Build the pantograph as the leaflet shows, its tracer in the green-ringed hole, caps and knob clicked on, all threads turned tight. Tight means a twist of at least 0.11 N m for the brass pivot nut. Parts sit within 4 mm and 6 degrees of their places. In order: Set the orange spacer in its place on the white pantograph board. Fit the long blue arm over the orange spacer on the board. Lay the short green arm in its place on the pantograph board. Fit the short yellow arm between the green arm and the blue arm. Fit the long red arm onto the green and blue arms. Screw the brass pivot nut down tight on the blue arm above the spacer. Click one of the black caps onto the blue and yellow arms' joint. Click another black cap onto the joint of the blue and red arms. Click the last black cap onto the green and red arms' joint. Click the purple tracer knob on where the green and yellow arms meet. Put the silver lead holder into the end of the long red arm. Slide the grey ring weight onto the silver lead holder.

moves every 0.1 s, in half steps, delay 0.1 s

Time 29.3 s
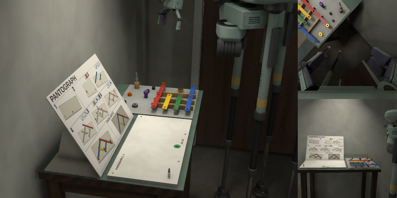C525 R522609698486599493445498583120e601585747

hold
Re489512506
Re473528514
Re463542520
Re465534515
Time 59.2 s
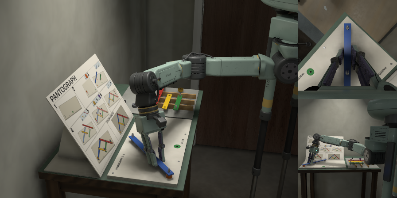C525 R504665499517594471413500450026e542622592

hold
hold
R501474502500500500504
R501448508
R507430529500506500500
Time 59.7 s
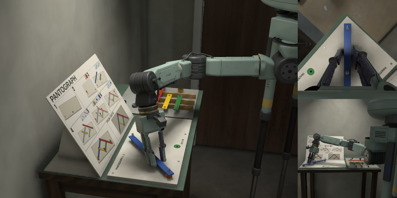C525 R504664499517594471413500450030e542621592

R514434559500512500500
R518454587500516500500
R523480602499518498500
R526496610501520497500
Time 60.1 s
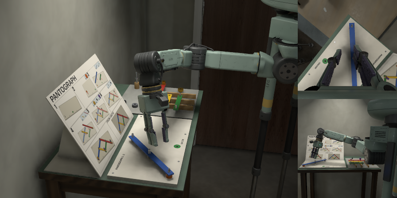C525 R507651512513594470409499458034e544616609

R525498612501522497500
R525498612502522499500
R525498612500520500500
R525498612501520497500
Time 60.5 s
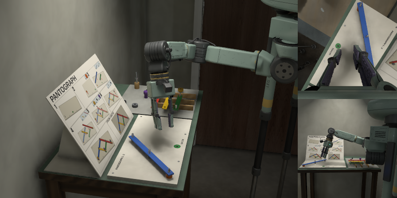C525 R512650535508595468404499472034e552617633

R526498614501520497500
R524498610501520497500
R524498610501520497500
R526498610501520497500e569518577
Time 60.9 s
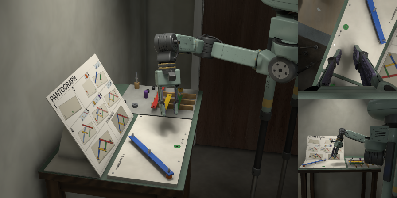C525 R517650556504594468401499485034e561619648

R527498612500522500500
R524496610500522500500
R524498610501520497500
R524498610501520497500
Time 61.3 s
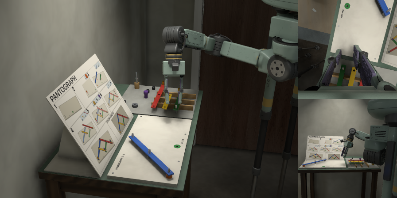C525 R522649579499594467400499501034e578622664

R524498609502520499500
R523502607502520499500
R521510595502516499500
R515526563502510499500
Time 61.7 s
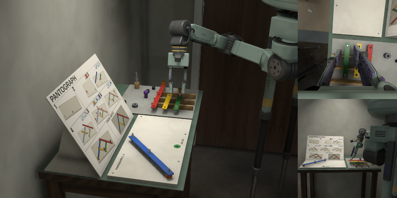C525 R527649602495595468401500515034e595625674

R507536531502506499500
R501528508
hold
R500500500
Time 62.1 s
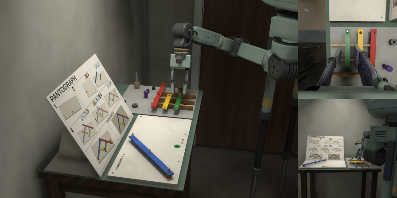C525 R529654610493595469402500521034e603629677

hold
R500502500
R500514500
R500528500
R502536499
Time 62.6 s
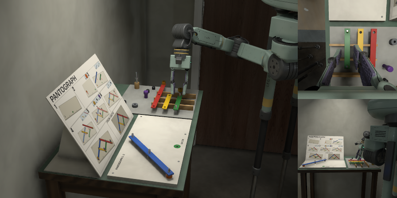C525 R529656610493595469402500521034e603630677

R502536499
R500534500
R500528500
R500516500
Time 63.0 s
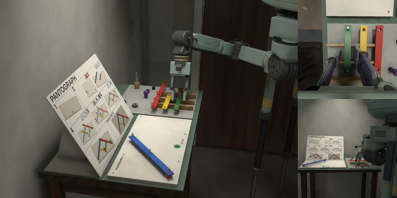C525 R529663610493595469402500520034e605634677

hold
hold
R500500500500500500466
hold
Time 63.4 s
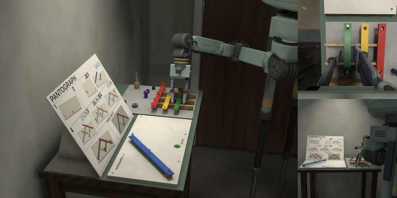C525 R529665610493595469402500521033e605635677

hold
hold
hold
hold
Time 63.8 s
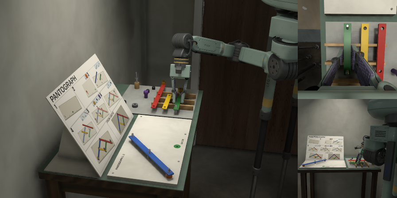C525 R529665610493595469402500521019e605635676

hold
hold
hold
hold
R500476500
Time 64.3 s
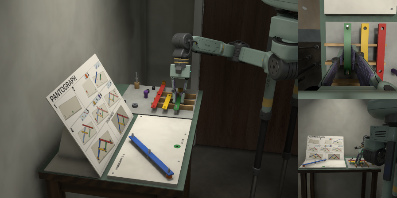C525 R529665610493595469402500521019e605635676

R499450496
R495432481500494500500
R489428459500486500500
R482452430500478500500
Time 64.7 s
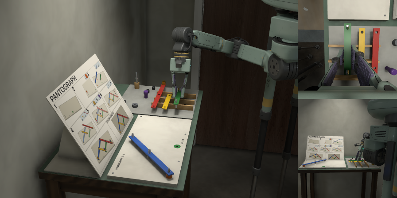C525 R529656609494595469402500519019e602630676

R478482408500472500500
R477502398497468499500
R476506396498468501500
R476508396498468501500
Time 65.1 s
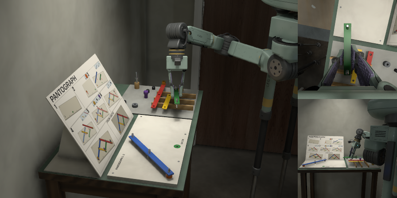C525 R525650591500595468400500500019e586624669

R476508396500468500500
R476508396500468500500
R476506396499468503500
R476506396499468503500
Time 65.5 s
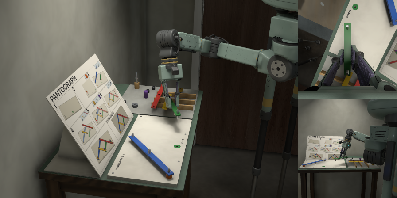C525 R520652570508595469403501477019e568622655

R475508398498468501500
R479520410498472501500
R482530423498476501500
R488538451499486503500
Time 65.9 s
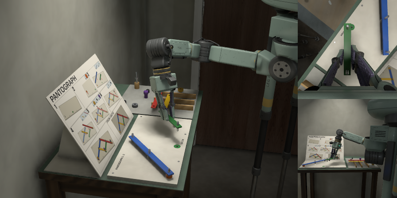C525 R514655547516595472411501454019e553622635

R494538479
R499524496
R501508502500500500500
hold
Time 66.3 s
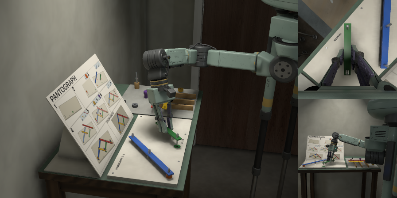C525 R513661542516595472413500450019e552625633

R500500500
hold
R500506500
R500512500
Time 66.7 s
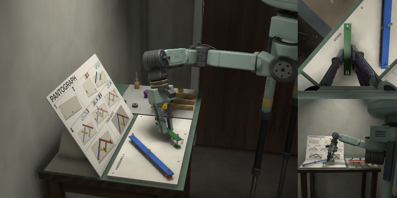C525 R513662542516595472414500450019e552625633

R500514500
R500510500
R500508500
R500508500
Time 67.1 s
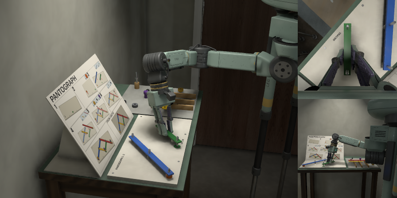C525 R513664542516595472414500450019e552626633

R500508500
R500506500
hold
hold
